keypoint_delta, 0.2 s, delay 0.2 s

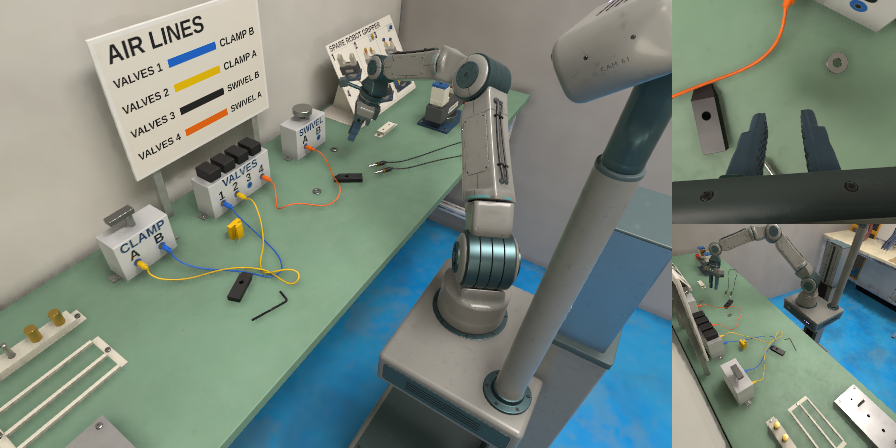R 49 706 1219, -36 93 4, 8 -1 100, 27. Base. Camera 810, 0 66 75, 100 0 0

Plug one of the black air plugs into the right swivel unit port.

R594509510522498464482499459 B500500500
